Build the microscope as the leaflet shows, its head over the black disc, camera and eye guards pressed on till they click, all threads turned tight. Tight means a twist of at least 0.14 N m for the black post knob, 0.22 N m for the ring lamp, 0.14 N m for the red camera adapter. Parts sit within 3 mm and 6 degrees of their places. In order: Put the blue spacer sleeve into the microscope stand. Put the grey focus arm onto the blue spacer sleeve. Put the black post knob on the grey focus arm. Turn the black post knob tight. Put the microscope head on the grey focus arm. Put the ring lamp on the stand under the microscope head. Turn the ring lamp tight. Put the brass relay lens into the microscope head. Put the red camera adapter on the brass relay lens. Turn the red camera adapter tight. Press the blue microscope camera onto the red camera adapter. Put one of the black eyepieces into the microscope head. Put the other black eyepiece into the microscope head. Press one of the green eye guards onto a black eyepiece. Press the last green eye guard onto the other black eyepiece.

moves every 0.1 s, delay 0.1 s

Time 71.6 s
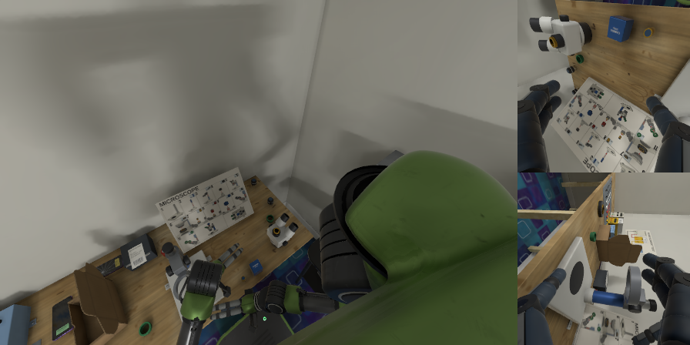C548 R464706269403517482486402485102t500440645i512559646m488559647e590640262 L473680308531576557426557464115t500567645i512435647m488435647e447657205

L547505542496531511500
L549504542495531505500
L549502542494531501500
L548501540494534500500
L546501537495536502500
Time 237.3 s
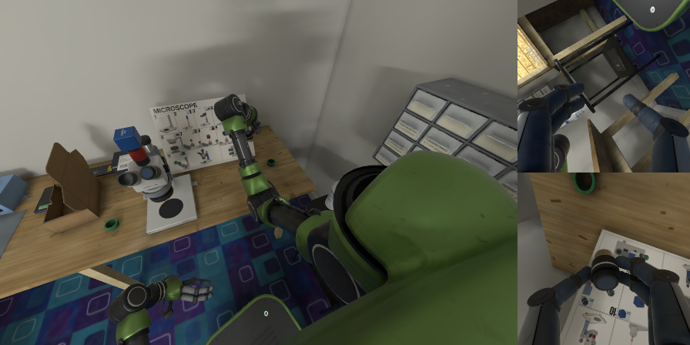C548 R484615417503592540425528441028t500478644i512523646m488523646e502627330 L453686284591540512460575553051t500534646i512467647m488467647e455656194

R457466460509505497500
R460466459510504499500
R462466457511504500500
R464466456511503502500
R465466455511502503500
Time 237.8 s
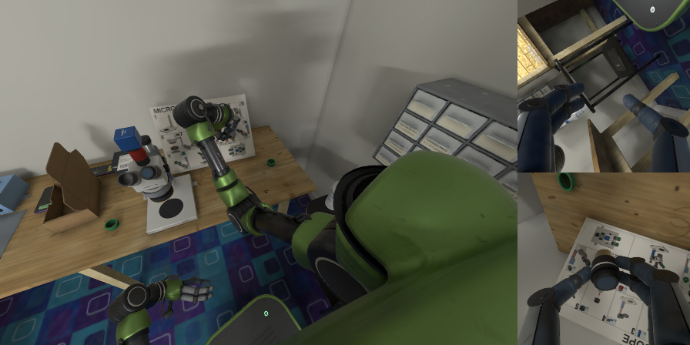C548 R466600399507584554422538451028t500478644i512523646m488523646e488625321 L453686284591540512460575553051t500534646i512467647m488467647e455656194

R467467454511501504500
R468468452511500506500
R469468451510498507500
R471468450510496508500
R473469449510494508500
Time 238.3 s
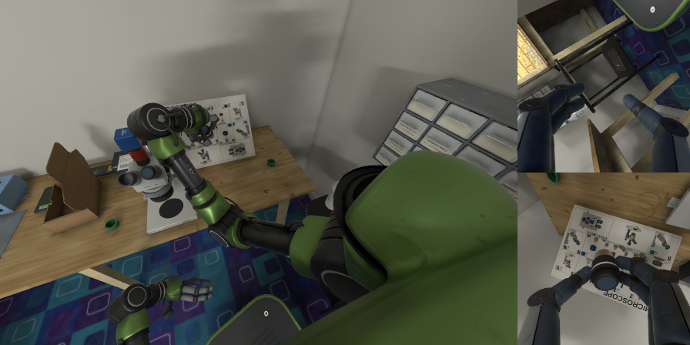C548 R451585378499574568419539456028t500478644i512523646m488523646e476624309 L453686284591540512460575553051t500534646i512467647m488467647e455656195

R474469449510493509500
R474470448510490509500
R475471448510487508500
R476473446509484507500
R476475446509482506500
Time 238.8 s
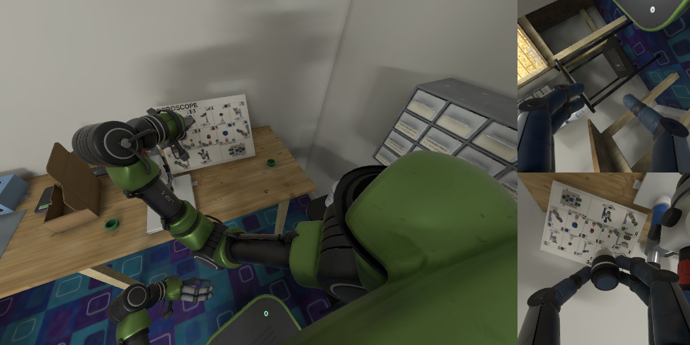C548 R439571355478561576422536449028t500478644i512523646m488523646e469623293 L453686284591540512460575553051t500534646i512467647m488467647e455656195

R476479445509480504500
R475483444509478500500
R475489443509476496500
R475497443509475491500
R475509445509475486500
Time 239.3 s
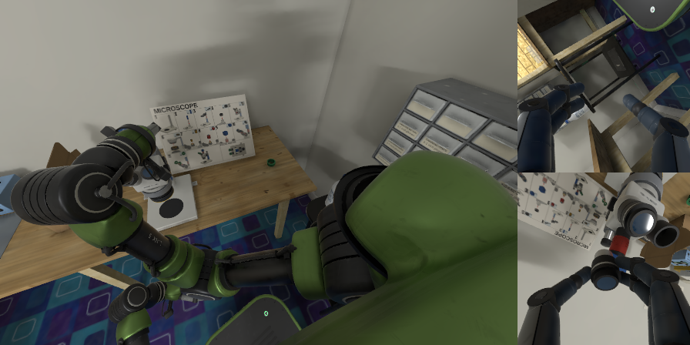C548 R426565330453552571444545430028t500478644i512523646m488523646e468626276 L453686284591540513460575553051t500534646i512467647m488467647e455656195

R476519449509477481500
R480528464507482481500
R484531481505488484500
R490526498503494490500
R494518507
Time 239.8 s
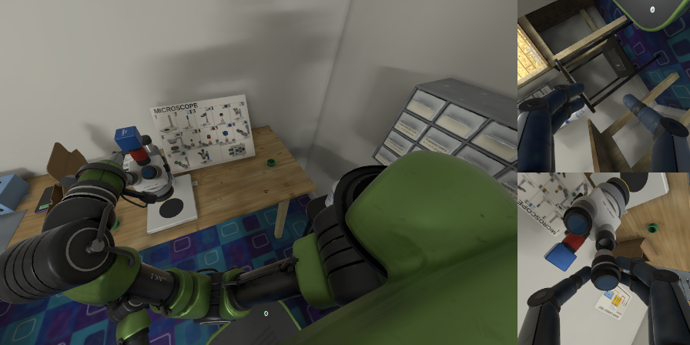C548 R417576316449558564476562426028t500478644i512523646m488523646e476634268 L453687284591540513460575553051t500534646i512467647m488467647e455656195

R498510507
hold
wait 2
R501499500
hold
R502499501
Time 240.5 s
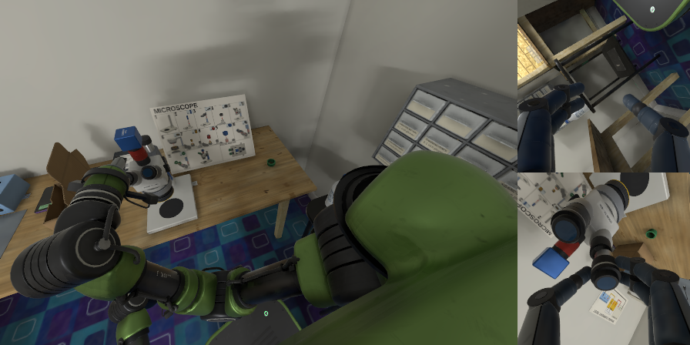C548 R416579318450558564477563426028t500478644i512523646m488523646e477635270 L453687284591540513460575553051t500534646i512467647m488467647e455656195

R503499501
hold
hold
Rt500518494i500482494
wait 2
R501498501498499500500
R502497502496499499500
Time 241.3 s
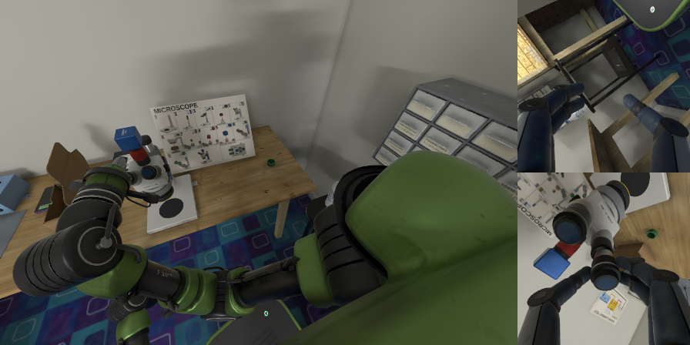C548 R416579318450558564477563425028t500478645i512523646m488523646e477635270 L453687284591540513460575553051t500534646i512467647m488467647e455656195

R501497503
R501500503
R500502503
R500503504
R500503504
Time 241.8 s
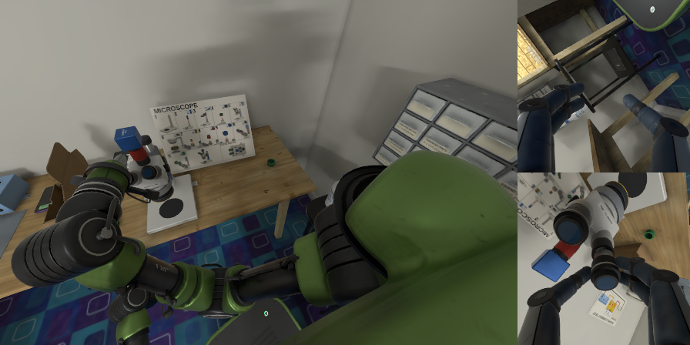C548 R416579319450561562479560423028t500478645i512523646m488523646e476634271 L453687284591540513460575553051t500534646i512467647m488467647e455656195

R500503504
hold
hold
hold
hold
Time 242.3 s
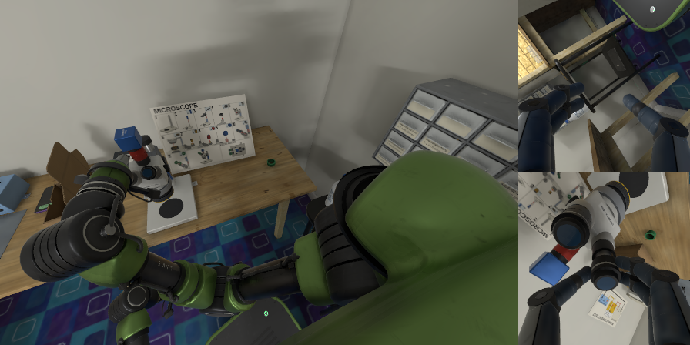C548 R416580321450561562479560423028t500478645i512523646m488523646e477635272 L453686284591540513460575553051t500534646i512467647m488467647e455656195

hold
R500502502
R499505505
R498507507
R499506507
R500504504
hold
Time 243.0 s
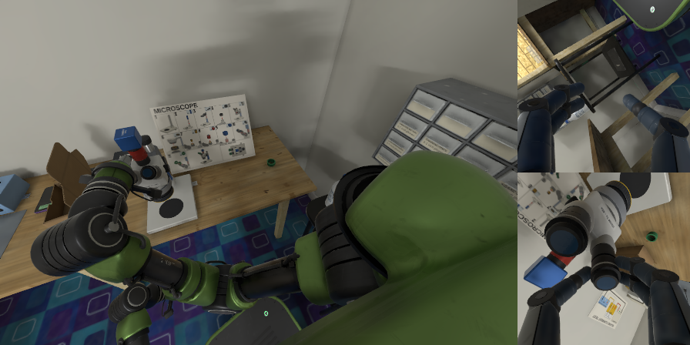C548 R415583323450561562479560423028t500478645i512523646m488523646e478636273 L453687284591540513460575553051t500534646i512467647m488467647e455656195

hold
hold
hold
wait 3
R501499500t500514496i500486495m500487496
R500500501t500505499i500495499m500496499
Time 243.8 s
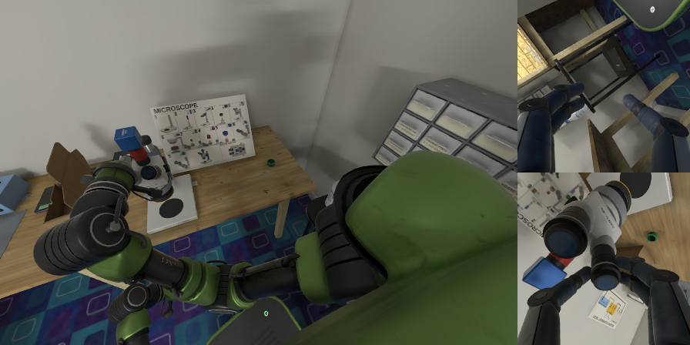C548 R415583323450561562479560423028t500477645i512523646m488523646e478636274 L453687284591540513460575553051t500534646i512467647m488467647e455656195

Rt500499500i500501500m500501500
Rt500498500i500502500m500502500
Rt500497500i500503500m500503500
R502499499t500496500i500504500m500504500
R507493493t500488500i500513500m500511500
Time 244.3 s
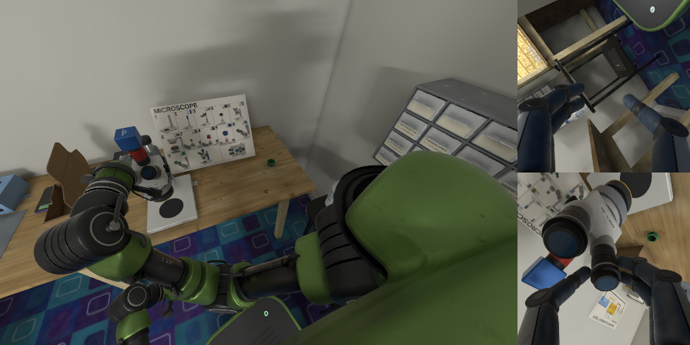C548 R414583323450561562479560423036t500474645i512527647m488526646e478636274 L453687284591540513460575553051t500534646i512467647m488467647e455656195

R511486486499500500500t500487500i500512500m500512500
R510477481497500500500
R502473480493501499500
R479480487487501497500
R457491497483500495500
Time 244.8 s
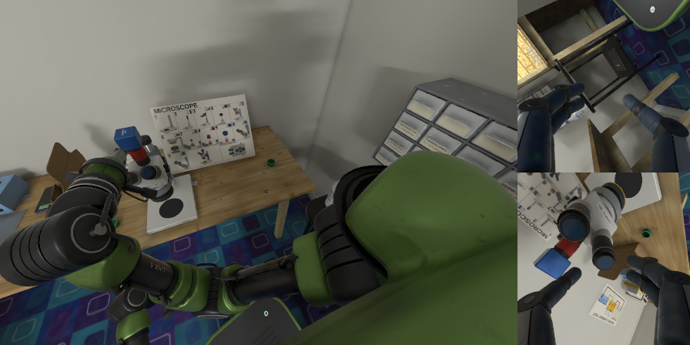C548 R414575316451566557479554419060t500461645i512538647m488538646e469628271 L453686284591540513460575553051t500534646i512467647m488467647e455656195

R444506505482500492500
R442516507484499490500
R445526506486499488500
R449533505488498488500
R454541505490498488500
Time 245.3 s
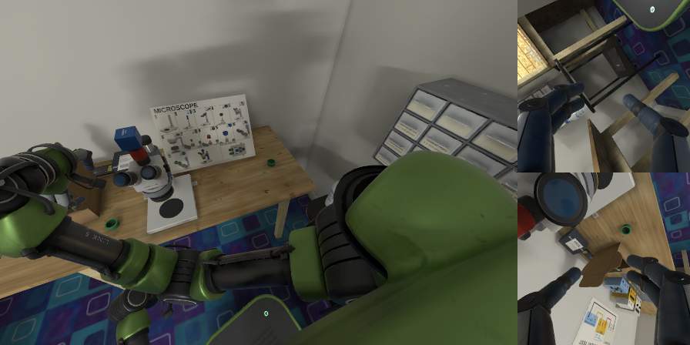C548 R390583318463584539486536408060t500461645i512538647m488538646e458612277 L453687284591540513460575553051t500534646i512467647m488467647e455656195

R458546506490498489500
R463551507491499490500
R467554509491500491500
R472556510490500492500
R476558512490501493500
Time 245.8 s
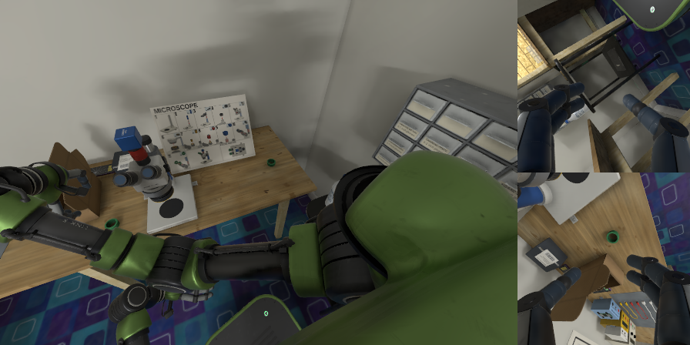C548 R373606321478594525492524403060t500461645i512538647m488538646e454606281 L453687284591540513460575553051t500534646i512467647m488467647e456656195

R481559514489502495500
R485561514488503496500
R489559513487504497500
R491555510487504499500
R494543508489503500500
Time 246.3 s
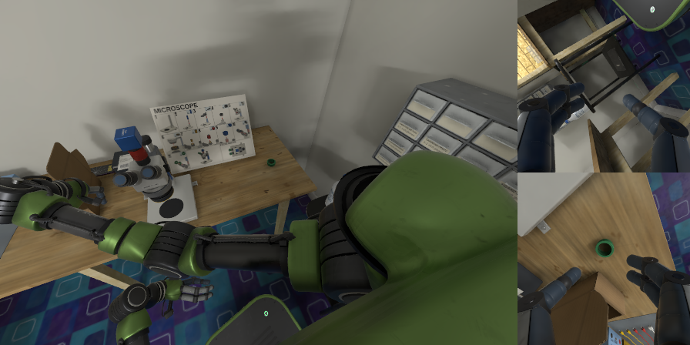C548 R366632326486599508489507401060t500461645i512538647m488538646e453601288 L453687284591540513460575553051t500534646i512467647m488467647e456656195

R497528505493502501500
R499513503496501501500
hold
hold
hold
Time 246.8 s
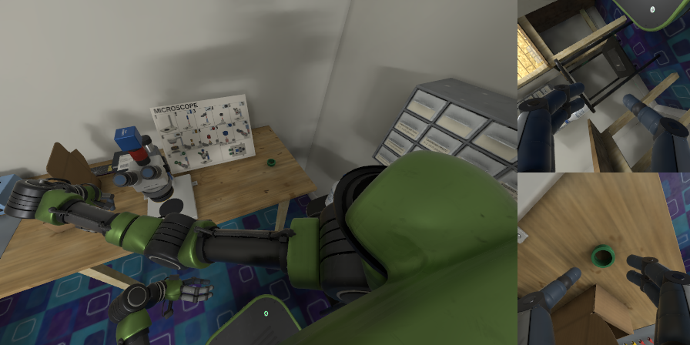C548 R364640328486599502487500401060t500461645i512538647m488538646e453600290 L453686284591540513460575553051t500534646i512467647m488467647e456656195

R500507500
R499515501501501500500
R498523501
R498526501
R499524500
R499518500
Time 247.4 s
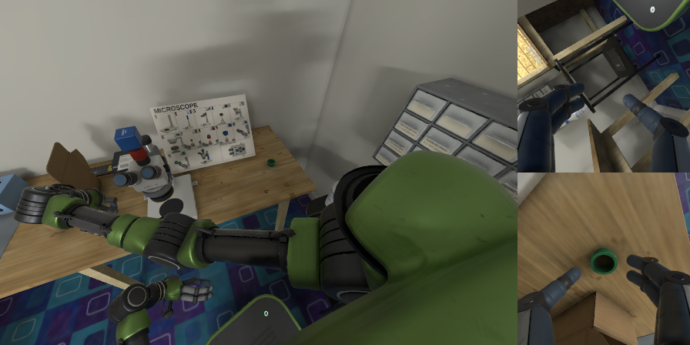C548 R363648328486599503486501401060t500461645i512538647m488538646e453599290 L453686284591540513460575553051t500534646i512467647m488467647e456656195

R500510500
hold
hold
hold
Rt500504500i500496500m500496500
Rt500505500i500495500m500495500
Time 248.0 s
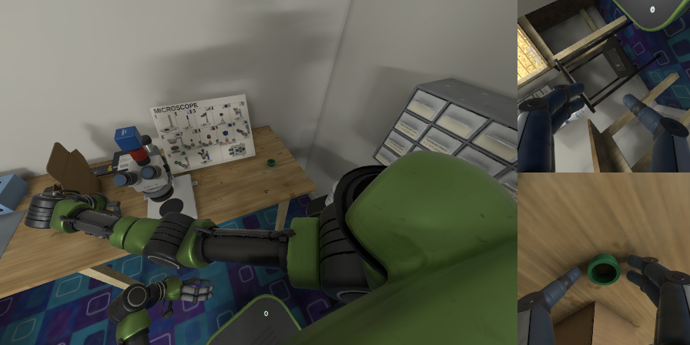C548 R363652328486599503486501401060t500461645i512538647m488538646e453599290 L453686284591540513460575553051t500534646i512467647m488467647e456656195

Ri500495500m500495500
Rt500504500i500495500m500495500
Rt500504501i500495500m500495500
Rt500504501i500495500m500495500
Rt500505500i500495500m500495500
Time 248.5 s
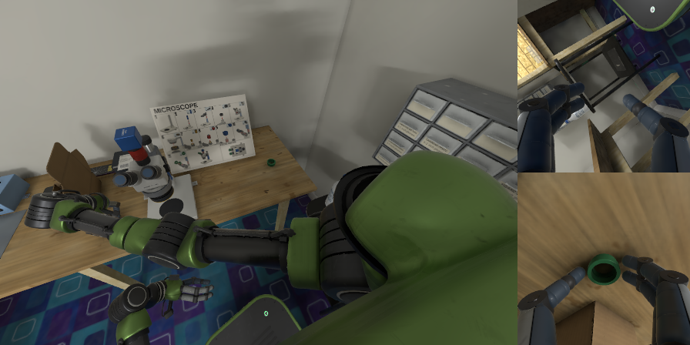C548 R363652328486599503486501401046t500468645i512531647m488531646e453599290 L453686284591540513460575553051t500534646i512467647m488467647e456656195

Rt500505500i500495500m500495500
Rt500506500i500495500m500495500
Rt500502500i500494500m500495500
Rt500506498i500495498m500496499
Rt500519493i500486495m500487496
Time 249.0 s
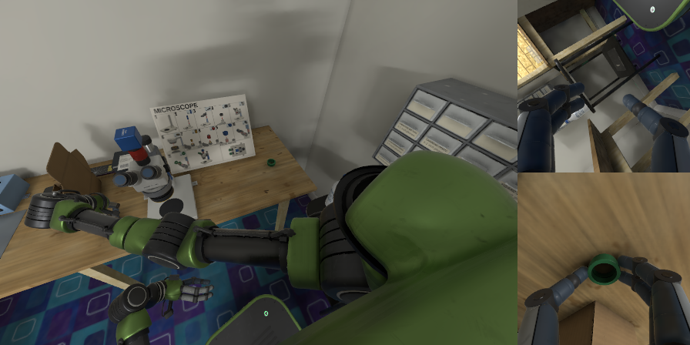C548 R363652328486599503486501401036t500472646i512526647m488525647e453599290 L453686284591540513460575553051t500534646i512467647m488467647e456656195

Rt500531487i500477492m500478492
Rt500533484i500474490m500475490
R501497500t500532485i500473490m500474490
R501488500t500531486
R502477499500499500500
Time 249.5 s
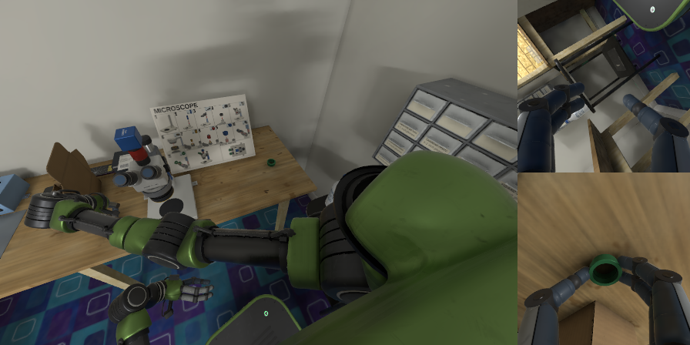C548 R363651328486599503486501401032t500476644i512525646m488525646e453599290 L453686284591540513460575553051t500534646i512467647m488467647e456656195

R507464496503496497500
R512455493506492495500
R520448488509489492500
R526444484510487490500
R530442481511489490500
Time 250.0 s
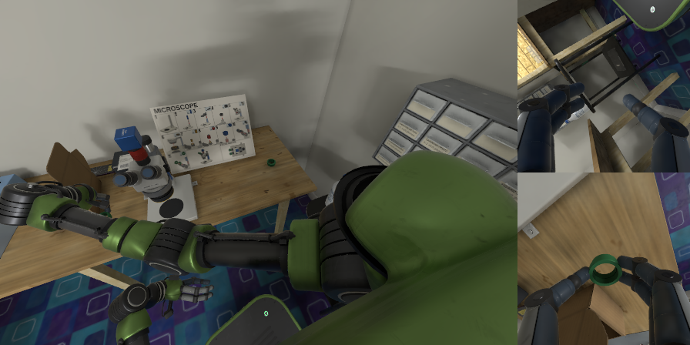C548 R369631325493599511499511401032t500476644i512525646m488525646e454603286 L453686284591540513460575553051t500534646i512467647m488467647e456656195

R532443480511491491500
R533443480510493494500
R535443481509493497500
R536444481507494501500
R538445482507494505500
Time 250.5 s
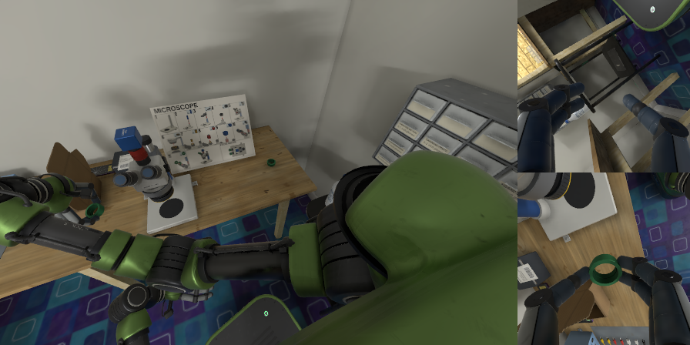C548 R383606317498597525512525404032t500476644i512525646m488525646e455608279 L453686284591540513460575553051t500534646i512467647m488467647e456656195

R540446482506495510500
R541446482506496514500
R543447483507497518500
R545449485510497521500
R549454491517498522500t500530487m500473489
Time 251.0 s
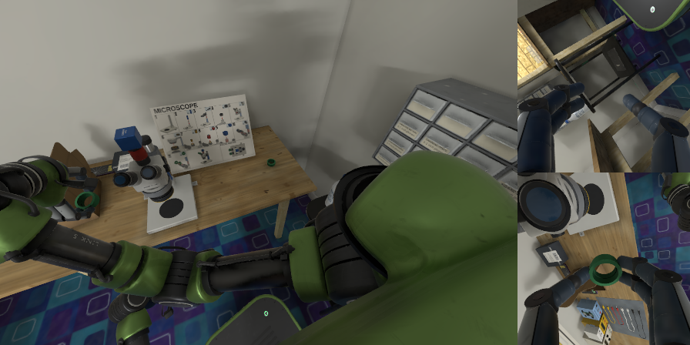C548 R401582309474590534511538408032t500476644i512525646m488525646e458614273 L453686284591540513460575553051t500534646i512467647m488467647e455656195

R552462498524499520500
R547479508527501513500
R537494515525502506500
R520506518517502501500
R506511516
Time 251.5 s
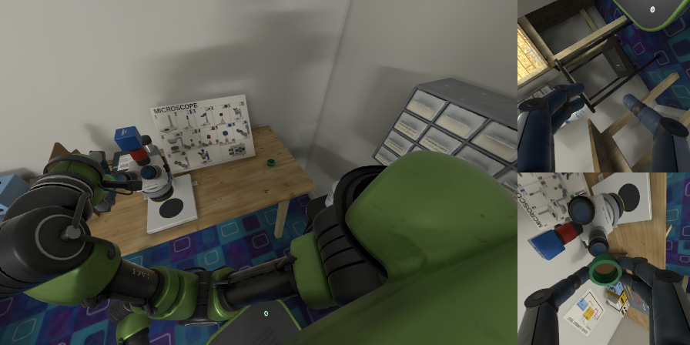C548 R418573313458567561502568427032t500476644i512525646m488525646e470629267 L453686284591540513460575553051t500534646i512467647m488467647e455656195

R500509510
hold
hold
hold
hold
hold
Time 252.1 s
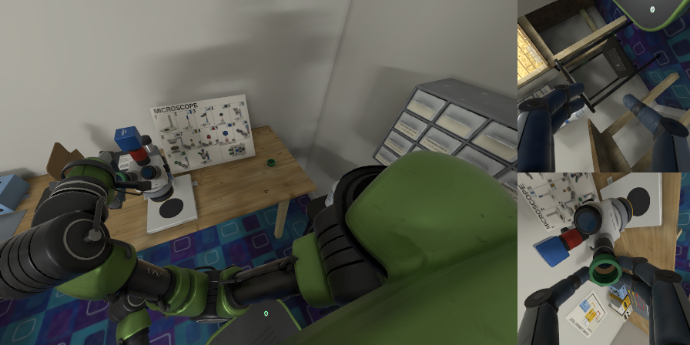C548 R418575316459566563502570429032t500476644i512525646m488525646e472631269 L453686284591540513460575553051t500534646i512467647m488467647e455656195

R500501502499502498500
R499502504497502497500
R498503505
R499502504
R500502503500501500500
R500503503
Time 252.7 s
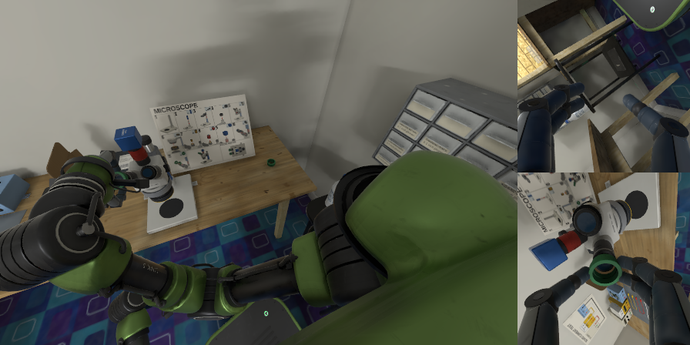C548 R417577317462569562503568427032t500476644i512525646m488525646e471630270 L453687284591540513460575553051t500534646i512467647m488467647e455656195

R500504503
R500503503
R500502502
hold
hold
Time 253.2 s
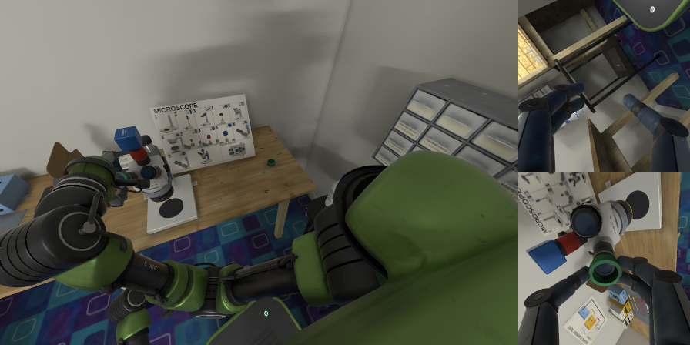C548 R416578318462568563502568427032t500476644i512525646m488525646e472631271 L453687284591540513460575553051t500534646i512467647m488467647e455656195

R502499500
Rt500529488
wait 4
R502500499
hold
hold
hold
R501501502
R500503504
R499505505
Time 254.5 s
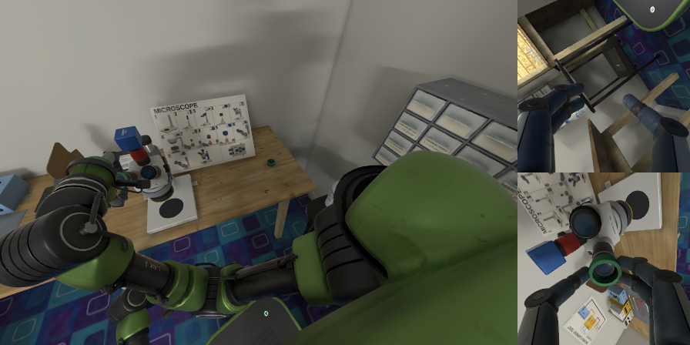C548 R416578319462568563502568427032t500475644i512525646m488524646e472631271 L453686284591540513460575553051t500534646i512467647m488467647e455656195

R499506506
R499506506
R499506507
R499506506
R499506506
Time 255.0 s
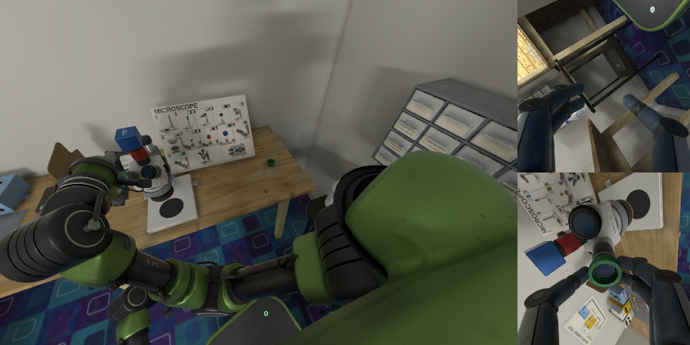C548 R416579320462568563502568427032t500475644i512525646m488524646e472631273 L453686285591540513460574553051t500534646i512467647m488467647e455656196

hold
Rt500531485m500475491
R500504504
R501501501
R502498498
R503495496
R504495496
hold
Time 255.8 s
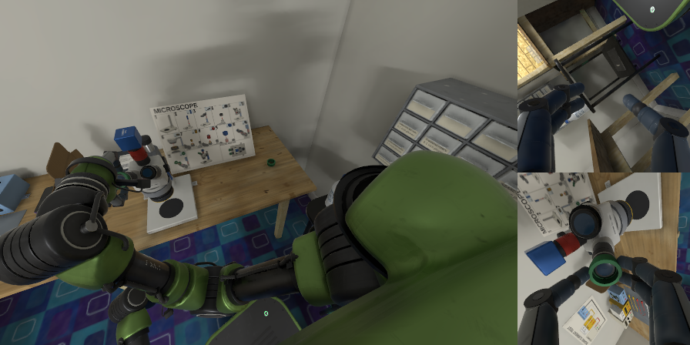C548 R416578318462569562502568427032t500476644i512525646m488525646e472630271 L453687284591540512460575553051t500534646i512467647m488467647e455656195

hold
hold
hold
R500501501500501499500
R499502503499502498500
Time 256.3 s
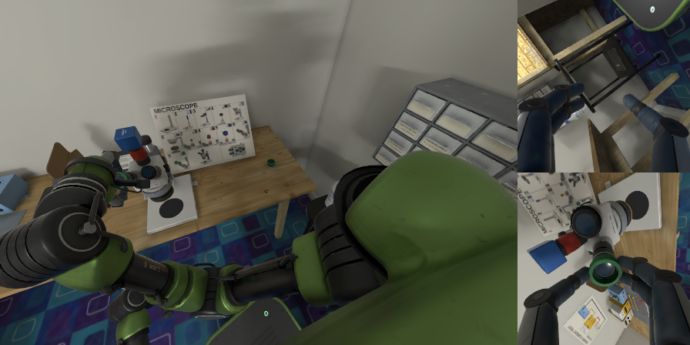C548 R417578318463569563502568427032t500476644i512525646m488525646e472630271 L453686284591540513460575553051t500534646i512467647m488467647e455656195

hold
hold
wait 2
Rt500516495i500486496m500486496
R502499499t500499500i500499500m500499500
Rt500499500i500501500m500501500
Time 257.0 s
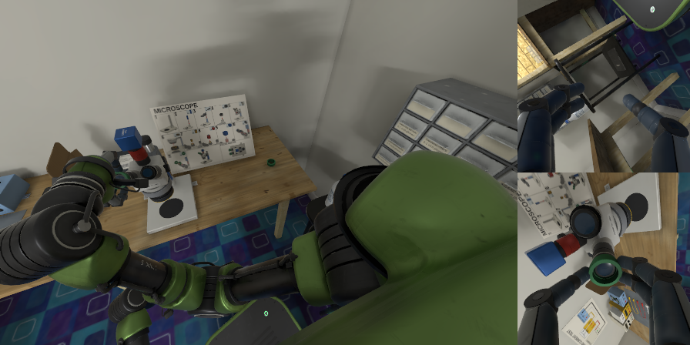C548 R416578319465570562502567426033t500475644i512526647m488525646e471630271 L453686284591540513460575553051t500534646i512467647m488467647e455656195

Rt500498500i500502500m500502500
Rt500498500i500503500m500503500
R503497498t500492501i500508500m500509500
R506491492t500488501i500511500m500511500
R511483488t500491501i500508500
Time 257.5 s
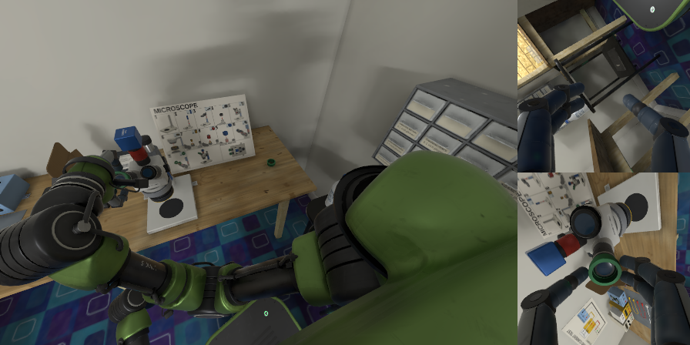C548 R416578318465570562502567426047t500468645i512532647m488532646e471629270 L453686284591540513460575553051t500534646i512467647m488467647e455656195

R518472493498502503500
R525466506496504506500t500498500
R532468526494506508500
R536475542493507509500
R538487552493508507500
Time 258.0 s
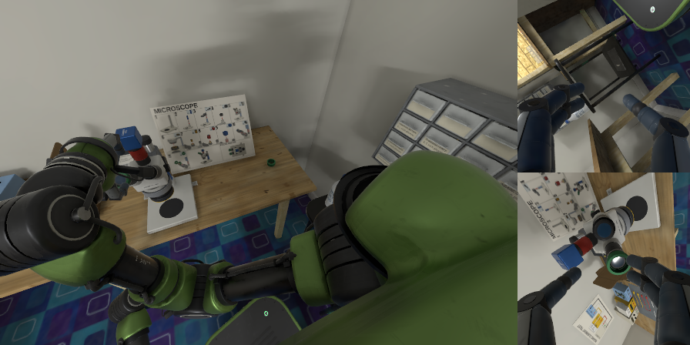C548 R426566321463570561494563423060t500461645i512538647m488538646e463621275 L453686285591540513460575553051t500534646i512467647m488467647e455656195

R539497554493508504500
R539509553492509499500
R539517551492509496500
R537525548492509493500
R537531546492509492500
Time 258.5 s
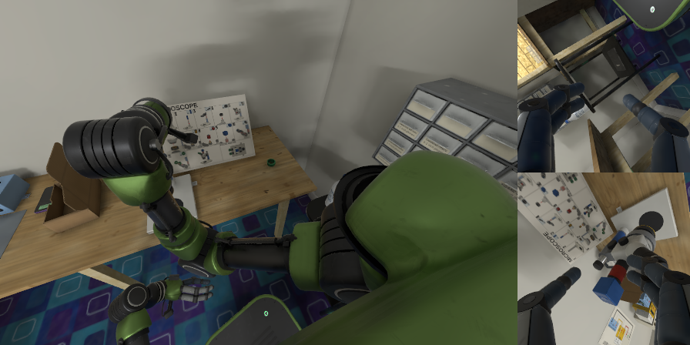C548 R443568345469577556482553417061t500460645i512538647m488538646e467620297 L453686284591540513460575553051t500534646i512467647m488467647e455656195

R536535544491509490500
R536536543491509490500
R536537541491508490500
R537538539490508490500
R538539538490507490500
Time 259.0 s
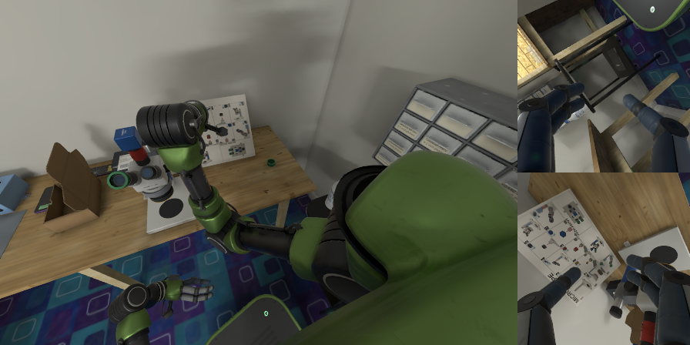C548 R459584364489587547478544413061t500460645i512538647m488538646e481627311 L453686284591540513460575553051t500534646i512467647m488467647e455656195

R539539538489507491500
R540539538489506492500
R541539537489506493500
R541539536489505495500
R541539536489505496500
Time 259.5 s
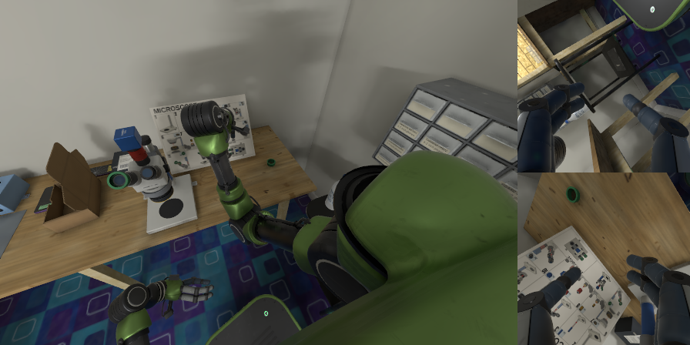C548 R477603381505595532474532409061t500460645i512538647m488538646e497633319 L453686284591540513460575553051t500534646i512467647m488467647e455656195

R542539535489505497500
R542539535489504498500
R543539534490504500500
R544539533490504502500
R544540531491504504500
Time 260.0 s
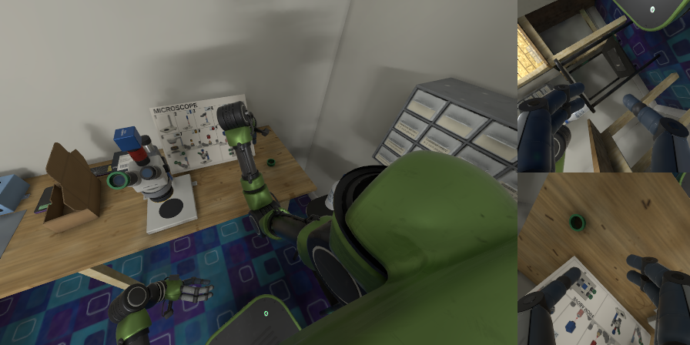C548 R496621397510599513469516406061t500460645i512538647m488538646e511635325 L453686284591540513460575553051t500534646i512467647m488467647e455656194

R544539530492504505500
R540536527493504506500
R535530523495504506500
R525521515497503505500
R515512509499502503500
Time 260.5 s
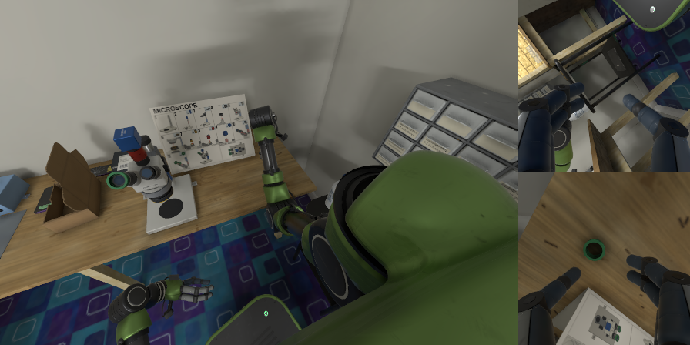C548 R513638410502600501462501407061t500460645i512538647m488538646e523636328 L453686284591540513460575553051t500534646i512467647m488467647e455656194

R507505503
hold
hold
hold
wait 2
R499498499
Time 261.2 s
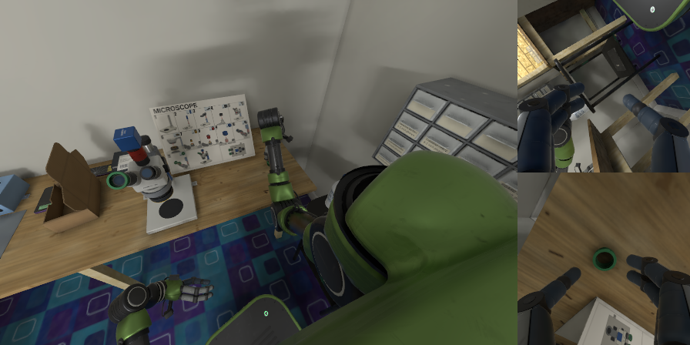C548 R516640411500600500461500408061t500460645i512538647m488538646e524636328 L453686284591540512460575553051t500534646i512467647m488467647e455656194

R498498498
hold
hold
hold
R499507500
R498515500
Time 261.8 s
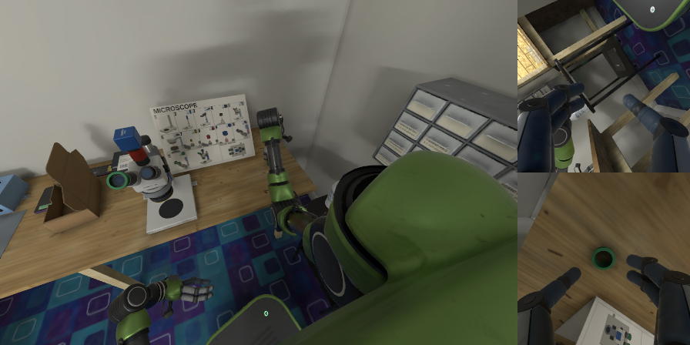C548 R515640411500600500461500408061t500460645i512538647m488538646e524637328 L453686284591540512460575553051t500534646i512467647m488467647e455656194

R498523500
R499526499
R499523499500500501500
R500518499
R500509499
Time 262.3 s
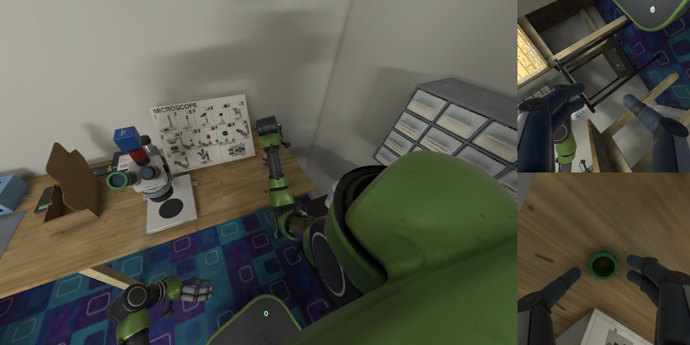C548 R515650411500600500461500408061t500460645i512538647m488538646e525640324 L453686284591540512460575553051t500534646i512467647m488467647e455656194

hold
R500500499
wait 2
Rt500505500i500495500m500495500
hold
Rt500505500i500495499m500495500
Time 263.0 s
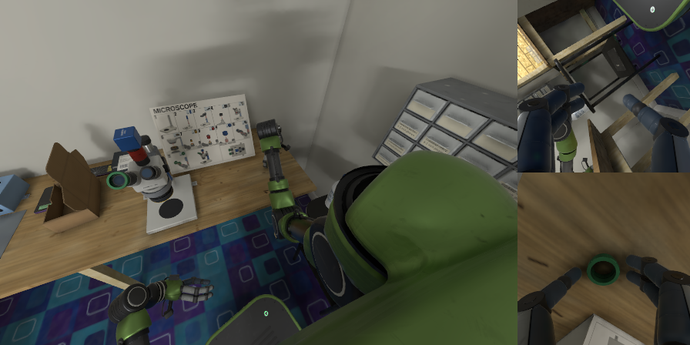C548 R515652411499600500461500408054t500464645i512535647m488535646e525640323 L453686284591540512460575553051t500534646i512467647m488467647e455656194

Rt500505500i500495499m500495500
Rt500505500i500495500m500495500
Rt500505500i500496500m500495500
Rt500505500i500496500m500495500
Rt500505500i500495500m500495500
Rt500505500m500495500
